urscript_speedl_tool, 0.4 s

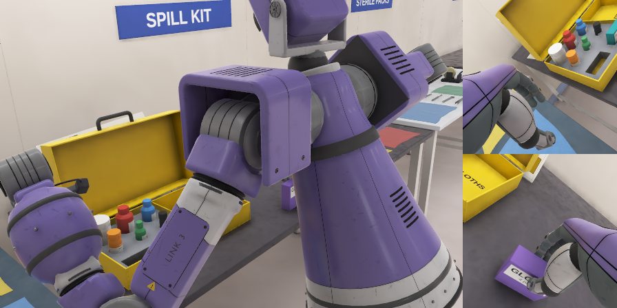R 176 567 1260, 0 100 0, -76 0 65, 28, tips 15 25 125, 24 68 125, 6 68 125, -10 42 57. L -355 446 724, 0 100 0, 38 0 -93, 50, tips 15 -14 124, 24 -79 125, 6 -80 125, -10 -40 66. Base. Camera 649, -1 35 94, 100 4 0

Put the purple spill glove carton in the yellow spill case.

speedl(in_tool([0.012, 0.011, -0.116, 0.00, 0.00, 0.00]), a=5) # right
rq_move(220) # right
set_thumb([0.000, 0.000, 0.000]) # right
set_index([0.000, 0.000, 0.000]) # right
set_middle([0.000, 0.000, 0.000]) # right
set_ring([0.000, 0.004, -0.004]) # right
speedl(in_tool([0.000, 0.000, 0.000, 0.00, 0.00, 0.00]), a=5) # left
rq_move(123) # left
set_thumb([0.000, 0.000, 0.000]) # left
set_index([0.000, 0.000, 0.000]) # left
set_middle([0.000, 0.000, 0.000]) # left
set_ring([0.000, 0.000, 0.000]) # left
set_base([0.000, 0.000, 0.000])
